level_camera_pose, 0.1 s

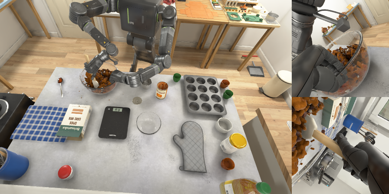R -369 678 686, -94 32 14, -8 20 -98, 0, tips 62 98 77, 23 45 60, 5 45 54, -12 42 47, -29 38 44. L -174 762 674, -34 91 25, 74 42 -53, 0, tips 17 -39 124, 21 -53 125, 4 -49 125, -12 -47 123, -26 -51 109. Base. Camera 865, 3 82 57, 100 -4 0
R408670421406532514492520402000t500500500i500500500m500500500r500500500l500500500 L457690418466591525574542447000t500500500i500500500m500500500r500500500l500500500 B500500500

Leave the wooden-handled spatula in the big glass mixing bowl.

R413665429406532514493524403000t502497502i501500497m500502500r500502500l500502499 L456690418466591524574542448000t497466482i498520490m501512493r501503498l500502499
